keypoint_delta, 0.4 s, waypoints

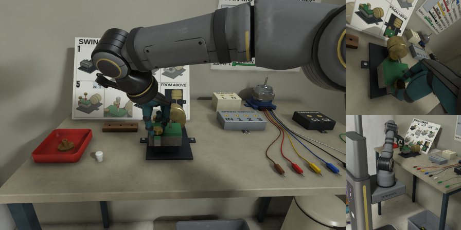R -28 240 427, 0 100 0, 69 0 73, 12, tips 14 22 104, 12 56 106, 5 38 53. Base. Camera 1179, 2 42 91, 100 -4 0

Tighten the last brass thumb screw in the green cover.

R499500500528499486473500512t500497500i500502500m500500500
